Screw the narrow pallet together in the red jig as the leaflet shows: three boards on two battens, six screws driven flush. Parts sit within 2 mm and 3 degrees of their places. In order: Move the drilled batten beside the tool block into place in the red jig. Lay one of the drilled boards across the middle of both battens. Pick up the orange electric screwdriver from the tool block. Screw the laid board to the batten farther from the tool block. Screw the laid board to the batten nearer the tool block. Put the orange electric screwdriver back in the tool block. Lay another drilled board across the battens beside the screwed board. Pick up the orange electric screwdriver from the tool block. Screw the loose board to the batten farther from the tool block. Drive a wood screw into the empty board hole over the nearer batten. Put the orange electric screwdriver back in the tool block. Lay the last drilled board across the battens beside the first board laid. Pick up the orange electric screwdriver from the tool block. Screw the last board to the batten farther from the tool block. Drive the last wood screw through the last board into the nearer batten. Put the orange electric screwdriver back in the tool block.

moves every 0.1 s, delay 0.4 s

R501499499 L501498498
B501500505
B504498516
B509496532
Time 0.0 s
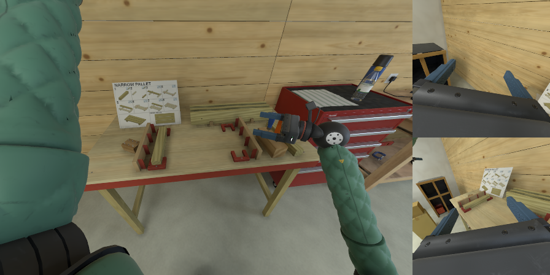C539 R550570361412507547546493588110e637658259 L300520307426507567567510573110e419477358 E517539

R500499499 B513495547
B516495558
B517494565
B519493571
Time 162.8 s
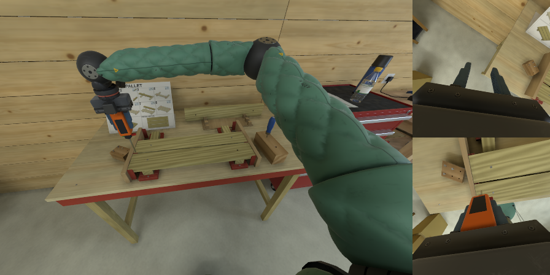C540 R419581365500600502598499521042e545521372 L322565316475584548588499548046e318554170 E491539

R465504512
R473504509
R482503507
R490503504
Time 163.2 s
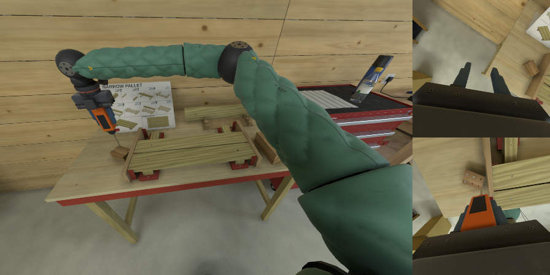C540 R398581372500600501598499521042e525524368 L323565315475584548588499548046e319554169 E491539

R496501501
hold
hold
hold
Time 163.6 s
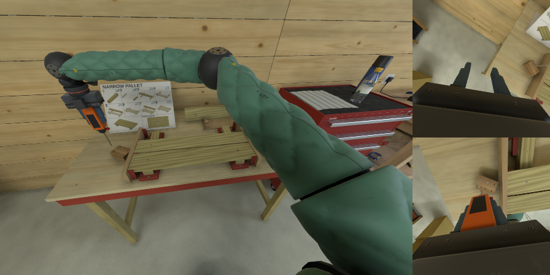C540 R385584377500600502598499521042e513527364 L323565315475584548588499548046e319554170 E491539

hold
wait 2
R501504500
R501510500
R500513501
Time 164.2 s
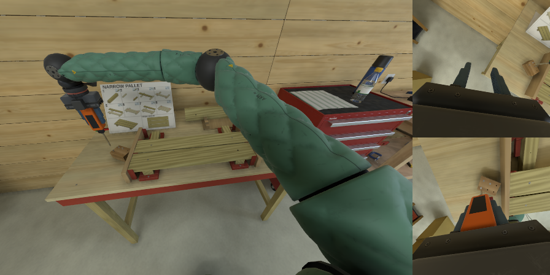C540 R384585378500600502598500521042e511527364 L323565315475584548588499548046e319554170 E491539

R500511501
R501508500
R501505499
R501504499
R501504498
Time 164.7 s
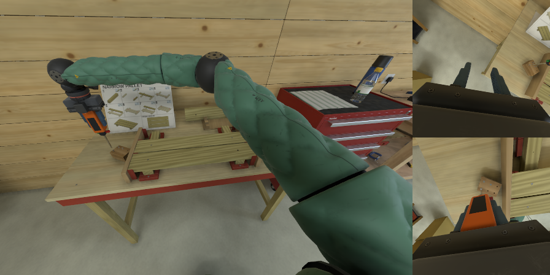C540 R383589378500600502598500521042e511530364 L323565315475584548588499548046e319554170 E491539

R502504499
hold
hold
R501502499
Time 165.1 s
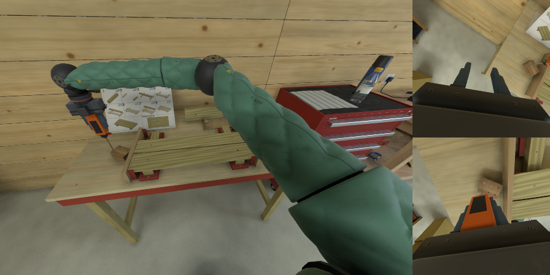C540 R383592379500600502598500521042e510531365 L323565315475584548588499548046e319554170 E491539

hold
hold
hold
R501486499
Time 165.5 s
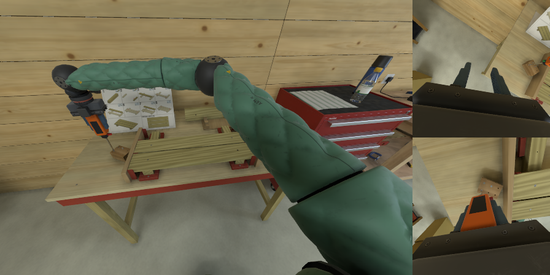C540 R383593379500600502598500521042e510532365 L323565316475584548588499547046e319554170 E491539

R502470499
R503459498
R508460498
R525468498
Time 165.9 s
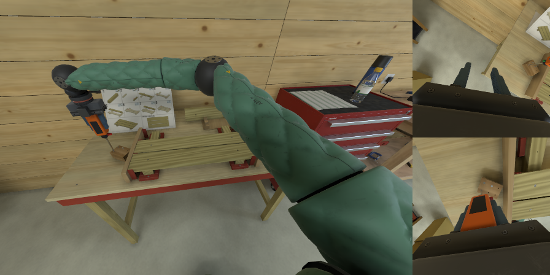C540 R383592379500600502598500522042e510532365 L323565316475584548588499548046e319554170 E491539

R543479498
R553485499
R555487499
R555487499
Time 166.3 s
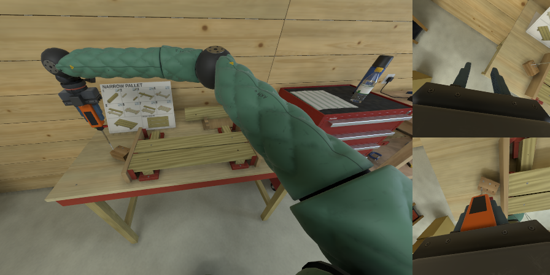C540 R385579378500600502598500521042e512524363 L323565315475584548588499548046e319554169 E491539

R554487497
R554489497
R555491498
R557493498e547498503
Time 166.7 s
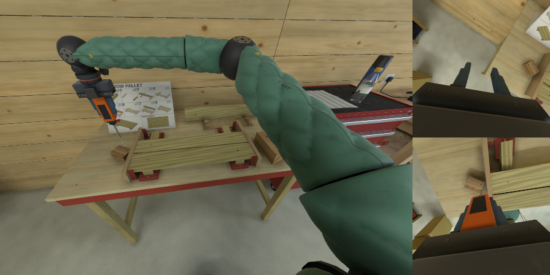C540 R404573378499600503598500521042e532520369 L323565316475584548588499547046e319554170 E491539

R556495498e546499501
R556496498e546501499
R557496498
R557496498
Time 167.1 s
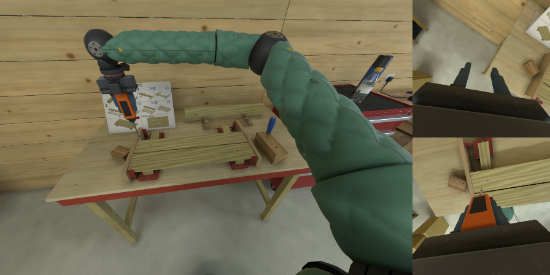C540 R427569377499600503598500521042e554517372 L323565315475584548588499547046e319554169 E491539

R556497498
R556497498
R556497498
R556497498e547503487
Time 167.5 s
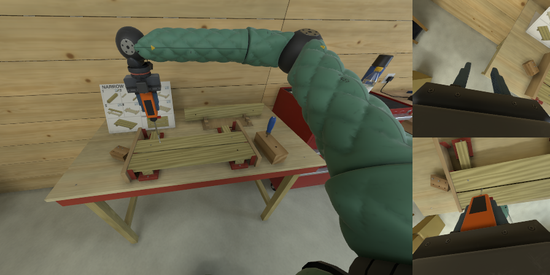C540 R450567376499600502598500521042e577516371 L322565315475584548588499547046e318554169 E491539

R556497498
R557497498
R556498498
R555498498
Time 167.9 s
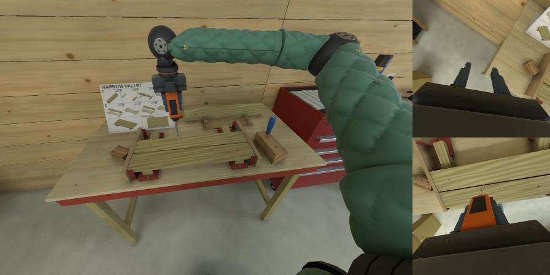C540 R473567376499600502598500521042e600518367 L322565315475584548588499547046e318554169 E491539

R556497498
R555497498e543509475
R554497498e541507473
R553499498e540510472
